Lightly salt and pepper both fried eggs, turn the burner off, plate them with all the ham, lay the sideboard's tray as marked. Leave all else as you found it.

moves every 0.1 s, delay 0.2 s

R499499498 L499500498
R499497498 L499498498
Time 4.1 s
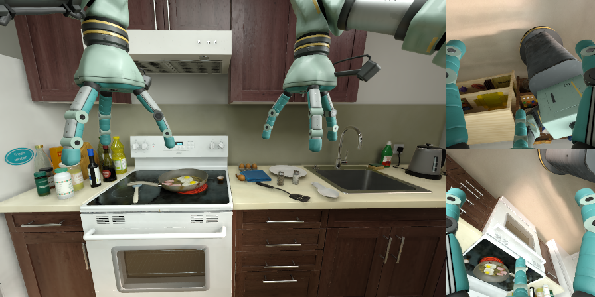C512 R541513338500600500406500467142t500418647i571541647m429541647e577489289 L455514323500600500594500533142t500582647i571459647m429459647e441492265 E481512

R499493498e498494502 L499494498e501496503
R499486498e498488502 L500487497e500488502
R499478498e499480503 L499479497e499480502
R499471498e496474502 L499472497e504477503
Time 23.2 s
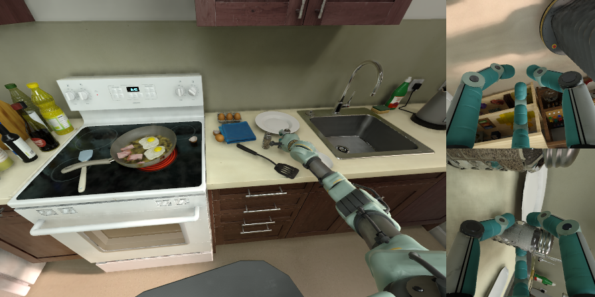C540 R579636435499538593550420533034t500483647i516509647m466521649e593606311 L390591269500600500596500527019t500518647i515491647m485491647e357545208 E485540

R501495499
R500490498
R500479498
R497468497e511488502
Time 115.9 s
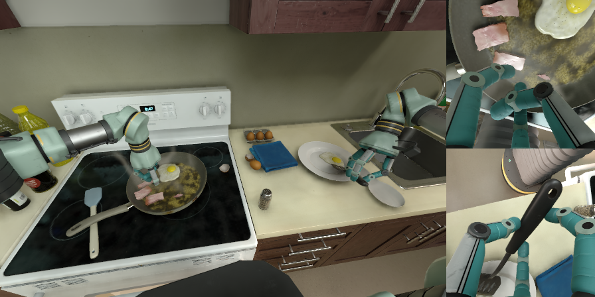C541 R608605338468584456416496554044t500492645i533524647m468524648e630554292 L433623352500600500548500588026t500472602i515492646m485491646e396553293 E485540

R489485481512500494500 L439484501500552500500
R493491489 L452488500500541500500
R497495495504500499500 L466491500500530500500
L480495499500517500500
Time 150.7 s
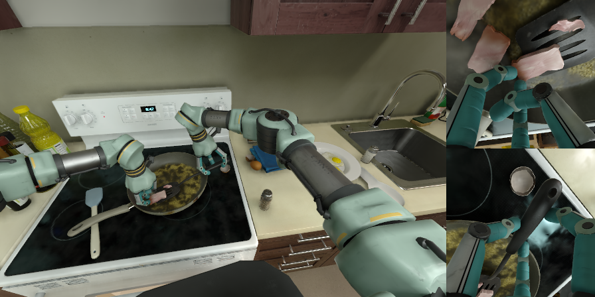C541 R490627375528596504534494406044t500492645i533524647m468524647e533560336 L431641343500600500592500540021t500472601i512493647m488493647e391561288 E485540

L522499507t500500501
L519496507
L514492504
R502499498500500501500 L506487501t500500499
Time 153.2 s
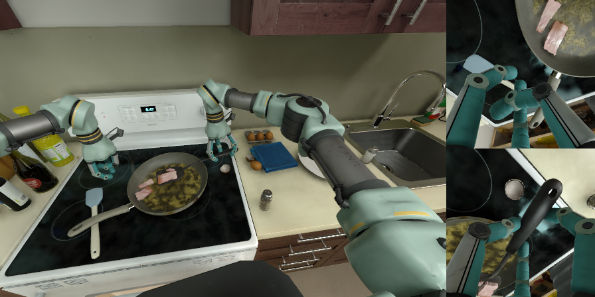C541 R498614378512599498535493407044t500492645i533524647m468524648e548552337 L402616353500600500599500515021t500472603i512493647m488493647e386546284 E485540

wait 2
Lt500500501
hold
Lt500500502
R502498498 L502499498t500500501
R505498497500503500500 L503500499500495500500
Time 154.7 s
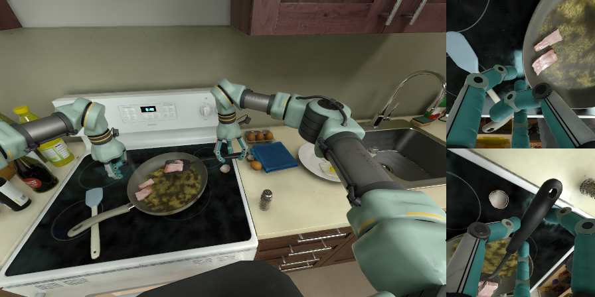C541 R509613374509599495504495400044t500492645i533524647m468524648e560554337 L407620356500600500571500570021t500472601i512493647m488493647e390549287 E485540

R538497485500531502500e539514491 L517512509500436500500t500500501e514513510
R538496485500531502500e538515489 L518512510500436501500e522519513
R538497484500532501500 L517512510500436501500
R538496485500532501500 L516515509500442500500t500500499
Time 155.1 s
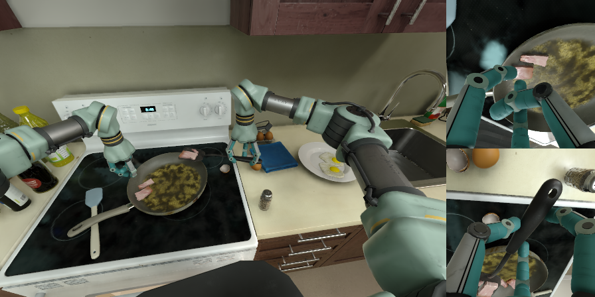C541 R521613370505600493468495405044t500492645i533524647m468524648e575557334 L413624360501600500505500600021t500472603i512493647m488493647e394554291 E485540

R538497485500532501500 L513519507500450500500t500500498
R537498485500531502500 L510525504500465500500
R537500485500531501500 L506530501500477500500
R537502485499531501500 L503530499t500500501
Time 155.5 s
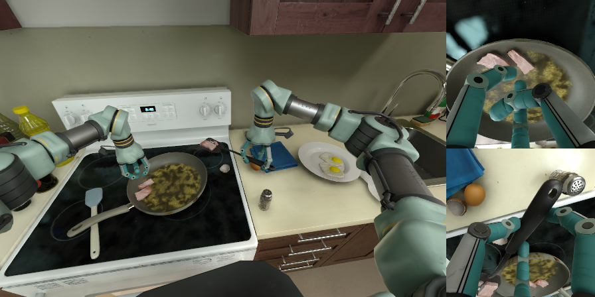C541 R534612365501600492436494423044t500492645i533524647m468524648e589561329 L418630364500600500444500583021t500472601i512493647m488493647e400560295 E485540

R537503485499532500500 L500527499501495500500
R537505485499532500500 L501519499501500500500t500500502
R537506484499531500500 L502512499501504500500
R537506485499531500500 L507505501500510500500
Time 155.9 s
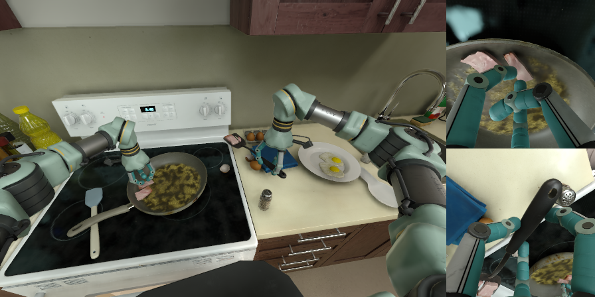C541 R546613361497600491413493451044t500492645i533524647m468524648e601564322 L419639364500600500432500574021t500471602i512493647m488493647e403566296 E485540

R536506485499531500500 L511501504500517500500
R536506485499532500500 L518500506500525500500t500500499
R537507485499531500500 L522499508501532500500t500500498
R537506485499531500500 L525499509501535500500
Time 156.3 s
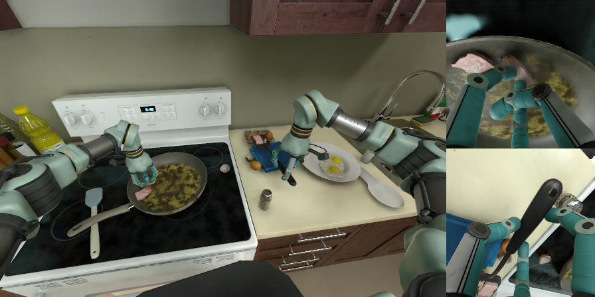C541 R559616357494599492401493486044t500492645i533524647m468524648e612567314 L421642366500600500442500581021t500472603i512493647m489493647e406568297 E485540

R537506485499531500500 L524498509500535500500
R536506485499531500500 L521498507500529500500t500500501
R535506486498530502500 L515496504500522500500
R531504489498527506500 L507491499501511500500
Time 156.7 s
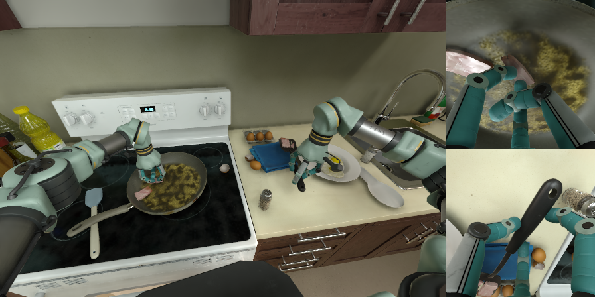C541 R571619352491599493403493522044t500492645i533524647m468524648e621568304 L429642370500600500478500597021t500472601i512493647m489493646e413568301 E485540

R526502493498522512500 L498486492501499500500t500500501
R519500498498516519500 L487483479500483500500
R514499502499512526500 L477483467500470500500t500500499
R510496505500509530500 L471489459500461500500t500501498
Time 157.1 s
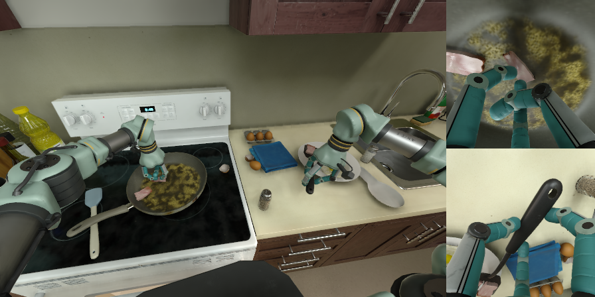C541 R581621349480598494415486551044t500492645i533524647m468524648e628567293 L431639370500600500489500599021t500472602i512493647m489493647e415566302 E485540

R509494507502509532500 L471498458500459499500
R509490507504509533500 L477508465500466499500
R510488506506511532500 L484514476500476499500
R509486506507511530500 L493513487t500499501
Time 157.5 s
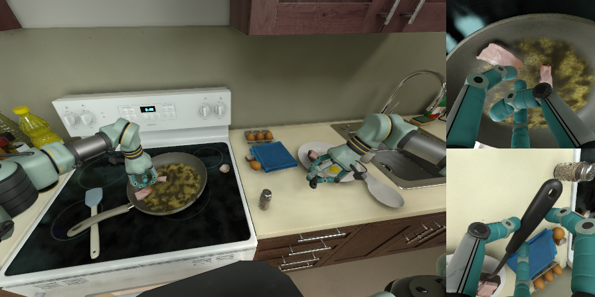C541 R584620351448586497430460560044t500492645i533524647m468524648e633564286 L423637358500600500449500586021t500472601i512493647m489493647e398564294 E485540

R507485505507511527500 L499510494500497500500
R504487505506510522500 L505506496499505500500t500499502
R501489504505508518500 L511503497499512500500t500500501
R496492504504506513500 L518501495500520500500
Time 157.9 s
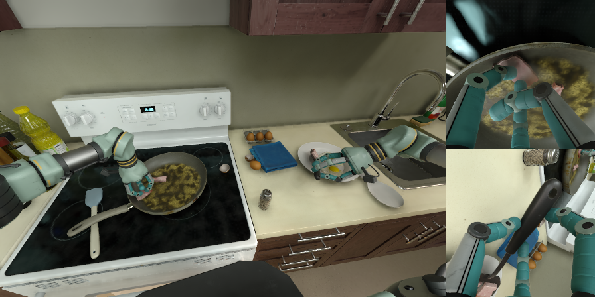C540 R586616354425566508453438563044t500492645i533524647m468524648e636560280 L420641353500600501437500577021t500472601i512493647m489493647e392567289 E485540

R492494504503504509500 L524500494500526500500t500500498
R487495506502503505500 L528500494500530500500t500500498
R484495507 L530500494500532500500
R483491507 L528500494500530500500
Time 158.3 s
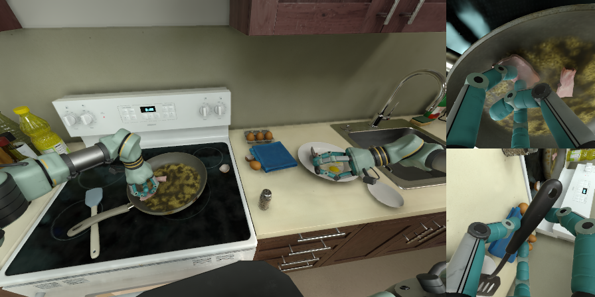C540 R585613357416551518470428563044t500492645i533524647m468524648e637559279 L427642352500600500456500590021t500472601i512494647m489493646e394567291 E485540

R484487506 L524499494500525500500t500500501
R487482504 L516495495500518500500
R491479503 L510488496500511500500t500500502
R495480501 L504478497501506499500
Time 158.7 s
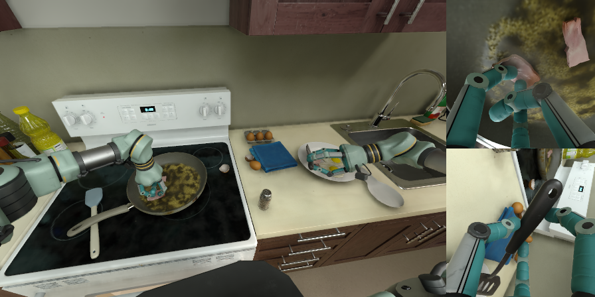C541 R580610359415549519472427563044t500492645i533524647m468524648e636561280 L435642351500600500487500599021t500472601i512494647m489494646e397566293 E485540

R497484499 L499469498501505499500
R498490498 L492465499500510500500
L484465500500519500500t500500498
L473470501500531500500
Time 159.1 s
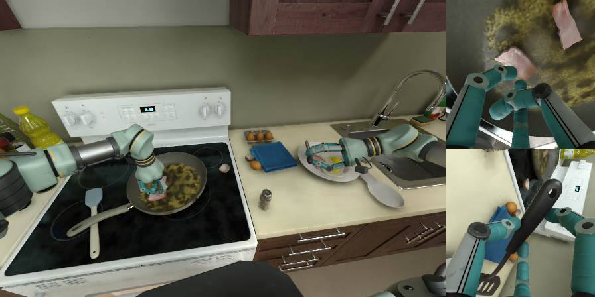C541 R578605360415549519472427563044t500492645i533524647m468524648e636560280 L437635350500600500496500600021t500472603i512493647m489493647e397562293 E485540

L462475502500542500500
L455479502500551500500
L452481502500556500500
L451482502500558500500t500500501
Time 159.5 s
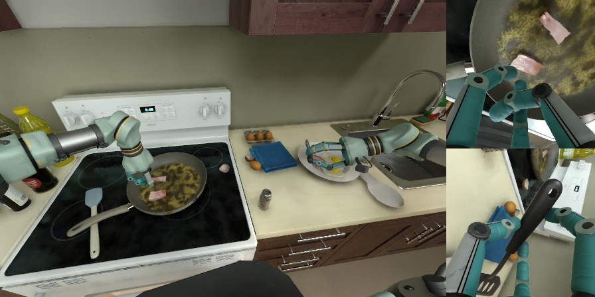C541 R578604360415549519472427563044t500492645i533524647m468524648e636560280 L428625351500600500532500595021t500472601i512493647m489493647e393554291 E485540

L451482503500558500500
L455483503500554500500t500500502
L459485502500548500500t500500501
L470488501500537500500
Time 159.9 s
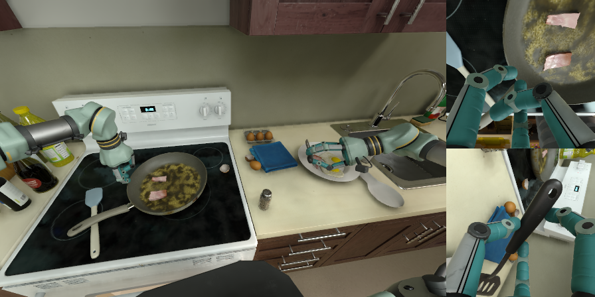C541 R578604360415549519472427563044t500492645i533524647m468524648e636560280 L412620353500600500583500555021t500471601i512493647m489493647e389548287 E485540

L479492500500526500500t500500498
L489495499501514500500t500501498
hold
L498499498
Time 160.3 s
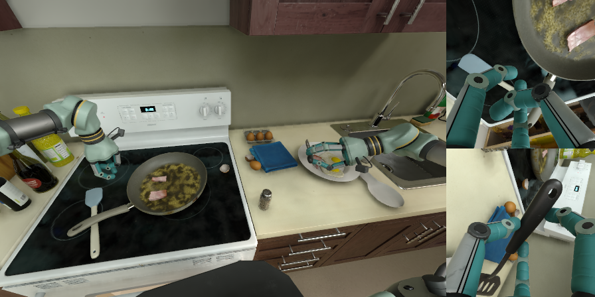C541 R579604360415549519472427563044t500492645i533524647m468524648e636560280 L403616353500600500599500517021t500472601i512493647m489493647e387545285 E485540

hold
Lt500499501
hold
Lt500499502
Lt500500501
R499498498 L498499498
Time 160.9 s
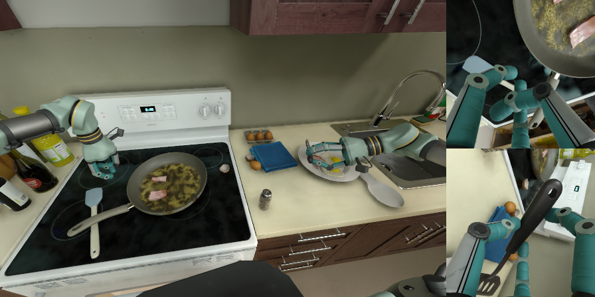C541 R579604360415549519472427563044t500492645i533524647m468524648e636560280 L402616353500600500599500514021t500472601i512493647m489493647e386545285 E485540

Lt500501499
R498498498 Lt500501498
hold
L499499498t500500499
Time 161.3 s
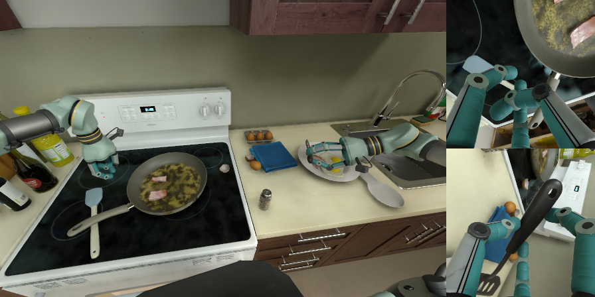C541 R578604360415549519472427563044t500492645i533524647m468524648e636560280 L401616353500600500599500514021t500472602i512493647m489493647e386545285 E485540

hold
Lt500499501
R500497497500499499500 Lt500499502
R502495496500497496500
R505490494499492491500 Lt500500501
R509486492498487484500
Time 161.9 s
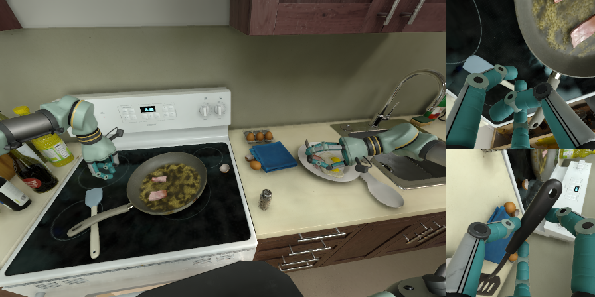C541 R578604360415549519472427563044t500492645i533524647m468524648e636560280 L401616353500600500599500515021t500472601i512493647m489493647e386545285 E485540

R512481489497481477500 Lt500501499
R512479488496477472500 Lt500501498
R506479488497474470500
R494483489498472471500 Lt500500499
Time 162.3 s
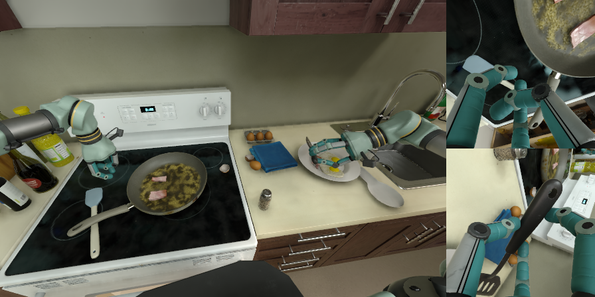C540 R581601358422562507454434559044t500492645i533524647m468524648e635561283 L401616353500600500599500515021t500472602i512493647m489493647e386545285 E485540

R478487490501468472500
R463493491503465475500 Lt500499501
R451497492504463477500 Lt500500502
R446500492504462478500 Lt500500502
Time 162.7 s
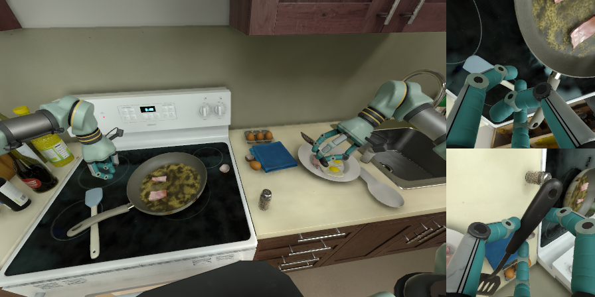C541 R582597354447584485419457540044t500492645i533524647m468524648e628563295 L401616353500600500599500515021t500472600i512493647m489493647e386545284 E485540

R445501492504461480500 Lt500500501
R448501494505460482500e456477544
R454500496504460485500e457472538 Lt500500498e503505504
R461499499503459489500e459470532
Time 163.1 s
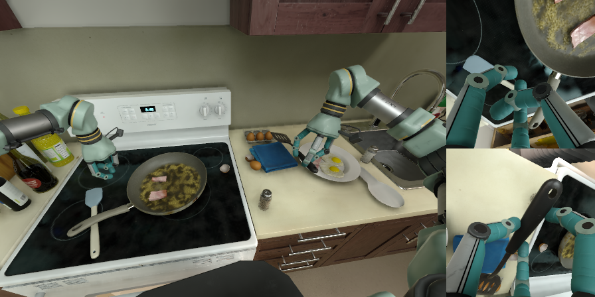C541 R566597351481594473402479499044t500492645i533524647m468524648e616560311 L401616353500600500599500514021t500472602i512493647m489493647e386545284 E485540

R467499501501458493500e461473527
R471499503500457497500
R474498504500457498500
R475498504499457499500 Lt500500501
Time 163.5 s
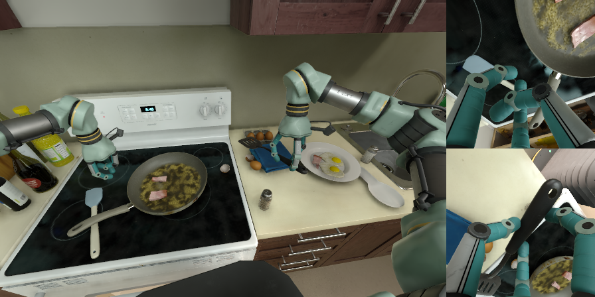C541 R553598351508596474412494453044t500492645i533524647m468524648e603551322 L402616353500600500599500515021t500472600i512493647m489493647e386545284 E485540

R476498504499458499500 Lt500500502
R478498504499461499500
R482499503500468499500
R487498502500477499500
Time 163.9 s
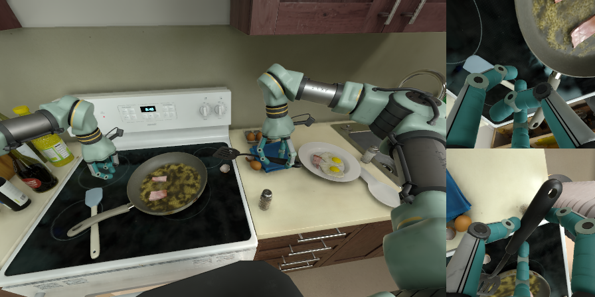C541 R546598353520596479440495420044t500492645i533524647m468524648e593544327 L402616353500600500599500514021t500472601i512493647m489493647e386545284 E485540

R492499500500486500500 Lt500500498
R496498500500493500500
hold
hold
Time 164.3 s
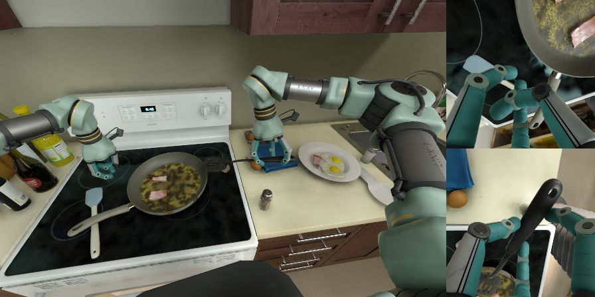C541 R540597355528595488474495404044t500492645i533524647m468524648e587541329 L402616353500600500599500514021t500472602i512493647m489493647e386545284 E485540

hold
Lt500500501
Lt500500502
R501499498
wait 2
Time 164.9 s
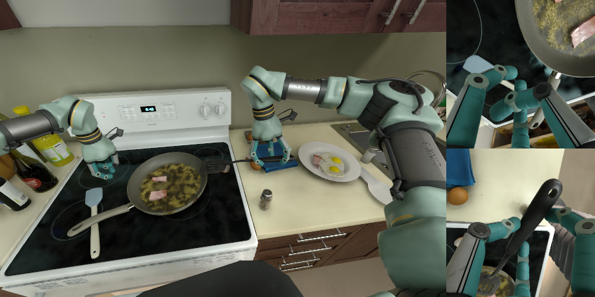C541 R540597355528595488476495403044t500492645i533524647m468524648e586541330 L402616353500600500599500515021t500472602i512493647m489493647e386545284 E485540

Lt500500498
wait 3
R495501501500498501500 L505501498t500500501
R487504503500496501500 L513504497
R472509508500492501500 L526510495t500500502
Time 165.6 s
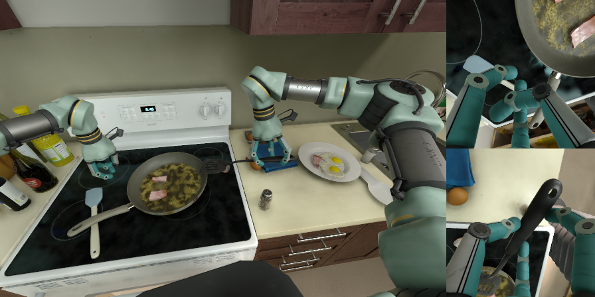C541 R540598355528595488476495403044t500492645i533524647m468524648e587541329 L402616353500600500599500515021t500472600i512493647m489493647e386545284 E485540

R459514513500488500500 L538516493
R445519517500485500500 L550521491499499500500
R438524520500483501500 L557525489
R438527519500483501500 L557528490500498500500t500500498
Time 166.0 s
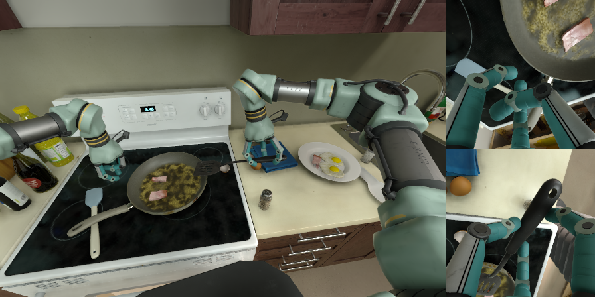C541 R533600357529595490483495402044t500492645i533524647m468524648e579542332 L408619352500600501599500514021t500472602i512493647m489493647e387546285 E485540

R446531517500485501500 L551530490
R461535511500489501500 L538532493
R476538507501493501500 L524532494500499500500
R489536502501496501500 L512529497
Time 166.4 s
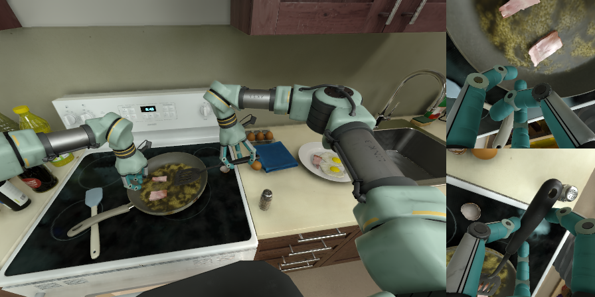C541 R513610364530595495502494400044t500492645i533524647m468524648e559547337 L427628349500600500599500516021t500472601i512493647m489493647e393551290 E485540

R496531500 L505525497t500500501
R498522499 L502517498500501500500t500500502
R498515498500500501500 L501511498500502500500
R494509498500500502500
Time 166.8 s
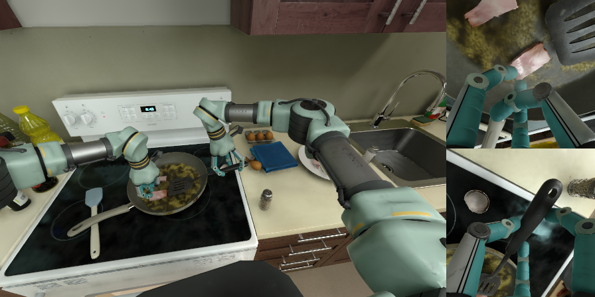C541 R506622366530595497509494401044t500492645i533524647m468524648e552555337 L433639348500600500599500517021t500472601i512493647m489493647e396558292 E485540

R489506497 L500502499500502500500
R482504496500500503500 L500500499500502500500t500500498
R477504495e478511499
R475502495 L500499498
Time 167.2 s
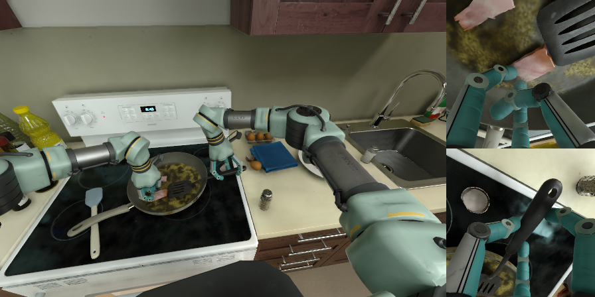C541 R505627366529596497509494401044t500492645i533524647m468524648e551558337 L433642348500600500599500515021t500472603i512493647m489493647e396560292 E485540

R475500495 L499498498
R480498495 L497496498
R485498496 L493494498t500500501
R492498497 L488493497t500500502
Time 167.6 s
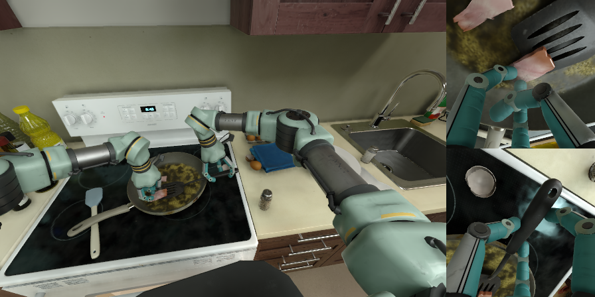C541 R497628365527596497509494401044t500492645i533524647m468524648e545561337 L433642348500600499599500514021t500472600i512493647m489493647e396560292 E485540

L484495496
L485500496
L490504497
L501506499t500500498
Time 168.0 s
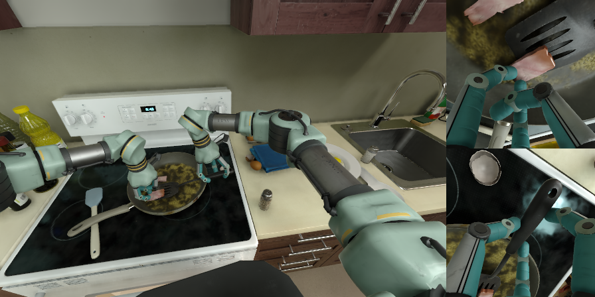C541 R493628364527596497509494401044t500492645i533524647m468524648e541561337 L430640348500600499599500514021t500472602i512493647m488493647e394559291 E485540

L512504500
L520501502
L523497502
L519494501t500500501
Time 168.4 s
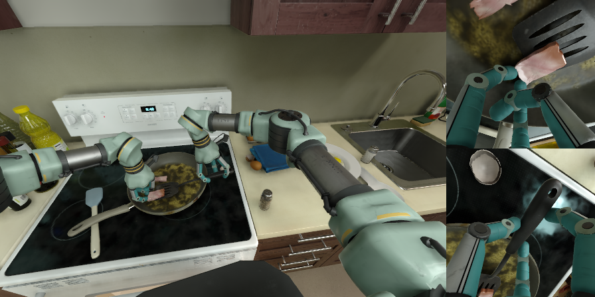C541 R493628364527596497509494401044t500492645i533524647m468524648e541561337 L428642348500600499599500514021t500472601i512493647m488493647e394560290 E485540

L513490500
R502498499500500501500 L503483499t500500502
R502498499499500503500 L496476498
R503498499499500504500 L491471497
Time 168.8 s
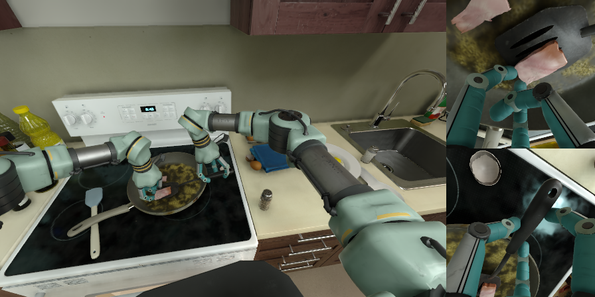C541 R493628364527596497509494401044t500492645i533524647m468524648e541561337 L434641348500600499599500514021t500472601i512493647m488493647e397560293 E485540

R504498499499500505500 L489469497
R504498499500500505500 L491474497t500500498
R504498499500500505500 L494480498
L497489498
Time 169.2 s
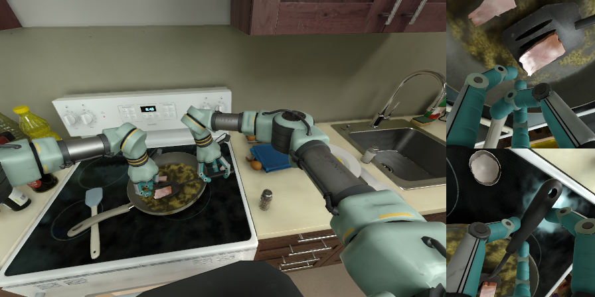C541 R493628364524597496510493401044t500492645i533524647m468524648e543561337 L432633348500600500599500514021t500472603i512493647m488493647e395554291 E485540

L499494499
hold
Lt500500501
Lt500500502
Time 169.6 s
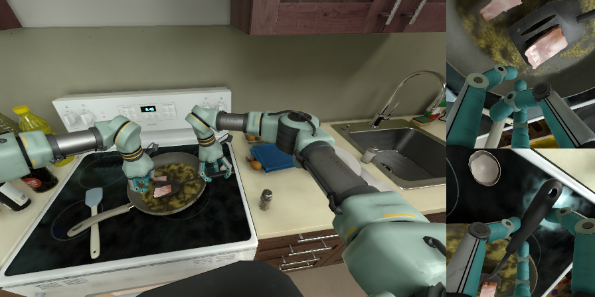C541 R494628364520598496510494401044t500492645i533524647m468524648e546562337 L431628348500600500599500514021t500472601i512493647m488493647e393551290 E485540

hold
hold
hold
R502497499 L502498499t500500498
hold
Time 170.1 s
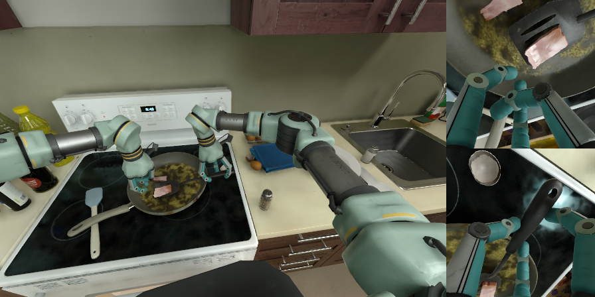C541 R494628364520598496510494401044t500492645i533524647m468524648e547562337 L431628348500600499599500514021t500472603i512493647m488493647e394551290 E485540

hold
hold
hold
R503497501500500500500 L500501505t500500501
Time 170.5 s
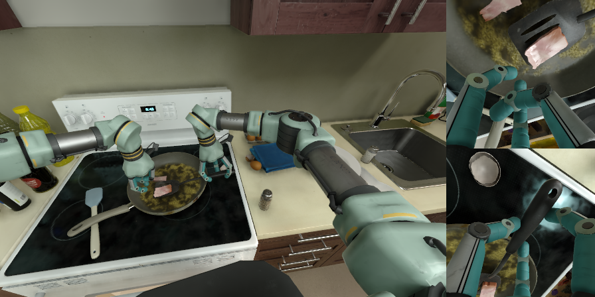C541 R494628364520598496510494401044t500492645i533524647m468524648e547562337 L431628348500600499599500514021t500472601i512493647m488493647e394551291 E485540

R507494505500500499500 L499504513t500500502
R513489513500500497500 L498509527
R519486519500500496500 L497514539
R522487522500501495500 L497520546501500500500
R522492521500501496500 L497525544t500500498
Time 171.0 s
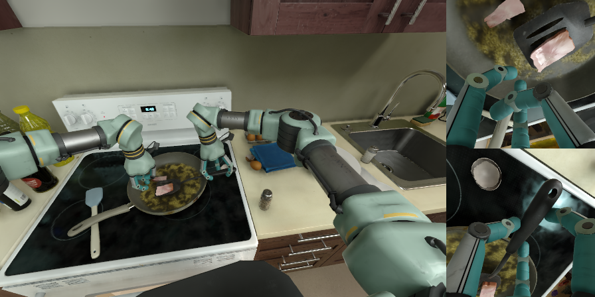C541 R495627366520598496510494401044t500492645i533524647m468524648e547561337 L431629351500600499599500514021t500472602i512493647m488493647e397552293 E485540

R517500515500500496500 L497525532
R510507508 L498522519
R504509502 L499515506
R500509499501500500500 L501509498
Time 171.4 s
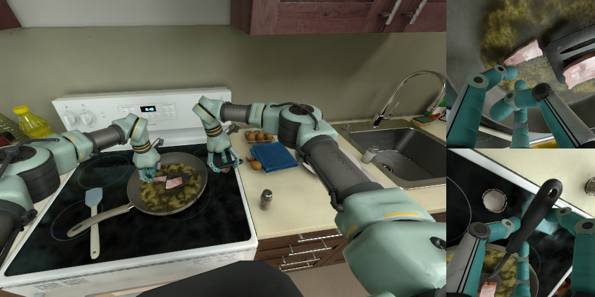C541 R503624373526596495509493401044t500492645i533524647m468524648e546557337 L429638367500600499599500514021t500472601i512493647m488493647e411560300 E485540

R496506498 L502504493t500500501
R491504497500500501500 L503501492t500500502
R484502496500500502500 L502500492500499500500
R478501495 L502499494
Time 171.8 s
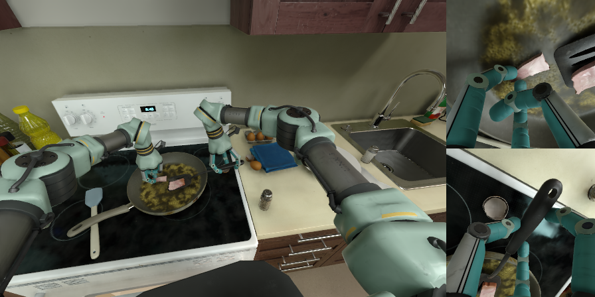C541 R504627375528596496509493401044t500492645i533524647m468524648e545559337 L429642369500600500599500514021t500472601i512493647m488493647e414564301 E485540

R475500495
R475499495 L501498497t500500498
R479498495 L498495497
R484497495500500499500 L495492496
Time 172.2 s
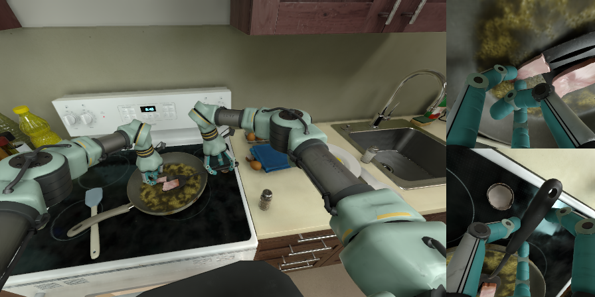C541 R497628374526596496509493401044t500492645i533524647m468524648e540560337 L430642367500600500599500515021t500472603i512493647m488493647e412564301 E485540

L489491496
L485493495
R500498498 L483498495t500500501
L488503496t500500502
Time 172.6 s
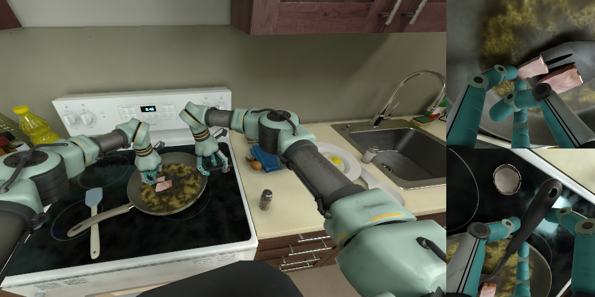C541 R491628373527596496509493401044t500492645i533524647m468524648e534560335 L428641367500600500599500514021t500472601i512493647m488493647e411562300 E485540

L498505498
L509505499
L519502500
L523498501t500500498
